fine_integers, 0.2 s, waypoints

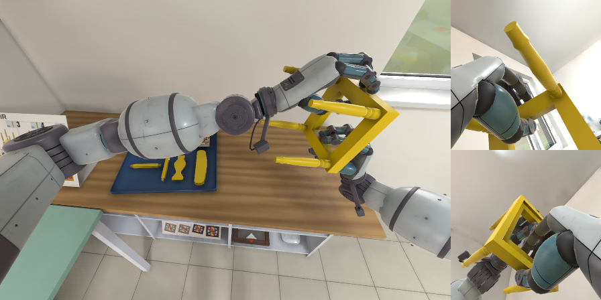R 551 -204 349, 4 95 31, 4 -31 95, 26, tips 22 33 153, 30 79 155, 6 79 155. L 557 -223 490, 19 -94 -30, -6 29 -96, 23, tips 21 -35 153, 34 -78 154, 9 -78 154. Base. Head 6 46. Camera 185 8 686, 69 7 -72, 10 -99 0
55125,-20357,34900,-872,-18417,-25286,2558,2152,3348,15301,3005,7944,15458,562,7949,15458,55702,-22288,49028,-2459,24247,-17880,2294,2120,-3494,15276,3351,-7809,15391,883,-7847,15357,0,0,0,1051,8032

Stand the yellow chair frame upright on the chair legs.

55103,-20344,34903,-890,-18372,-25322,774,2452,6748,14101,2905,5844,14658,662,6649,14958,55701,-22312,49112,-2454,24271,-17845,785,2329,-5942,14429,3199,-6718,15046,844,-6942,15030,2,14,2,1049,8032
